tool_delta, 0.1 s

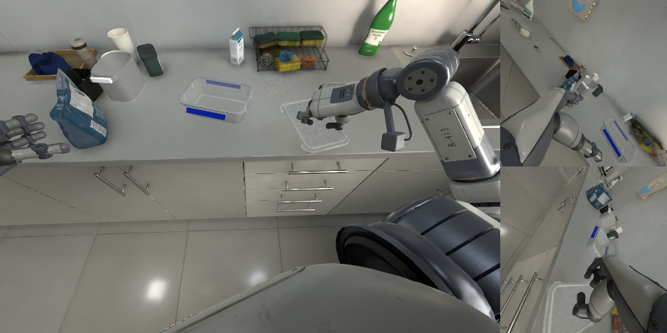R 172 350 342, 10 93 35, -96 1 27, 17, tips 17 24 106, 17 69 108, 6 44 74, -10 40 67, -21 39 60. L -329 229 204, 57 31 76, 81 -10 -57, 96, tips 15 12 123, 21 -106 124, 4 -106 125, -13 -107 122, -28 -104 102. Camera 1305, 0 85 53, 100 0 0

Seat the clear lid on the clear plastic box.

R496494506501506519501t500500500i500500500m500500500r500500500l500499499 L500500500
